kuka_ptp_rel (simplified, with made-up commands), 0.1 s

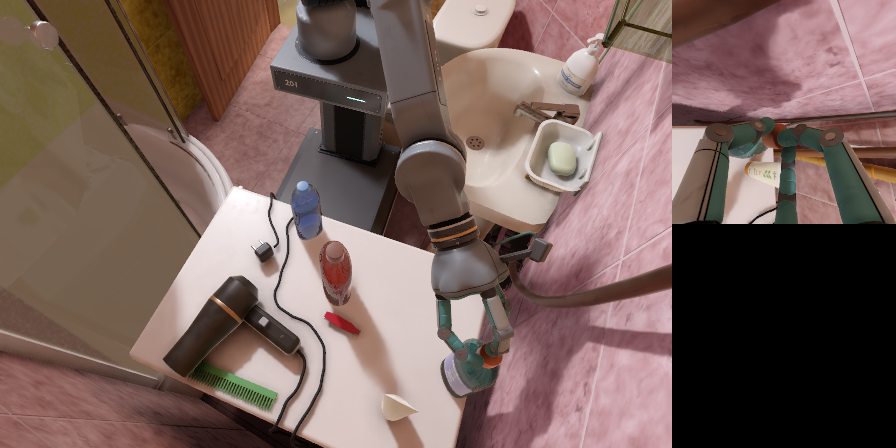R joints -34 49 76 124 9 -72, 721 478 213, 65 57 -49, 76 -49 43, 13, tips 0 -21 145, 0 1 135, -16 16 146. Torso joints 539. Camera 876 327 741, -44 -18 -88, -34 94 -2

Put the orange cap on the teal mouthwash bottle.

PTP_REL {A1 0.73, A2 0.04, A3 -0.35, A4 -10.42, A5 2.10, A6 7.89}
GRIP(19.8)
SET_thumb({thumb_x 0.0, thumb_y -2.4, thumb_z 0.1})
SET_index({index_x 1.2, index_y 1.5, index_z 0.0})
SET_middle({middle_x -1.5, middle_y 1.1, middle_z 0.3})
